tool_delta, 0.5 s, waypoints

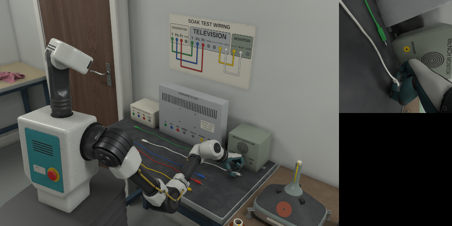R 314 921 1215, 46 85 -26, 55 -4 84, 6, tips 17 32 106, 18 63 108, 6 43 74, -10 40 66, -21 39 60. Base. Camera 1703, 0 44 90, 100 0 0

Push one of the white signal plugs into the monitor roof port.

R503498503501500499497t500499500i500493500m500500500r500500500l500500500 B500500500
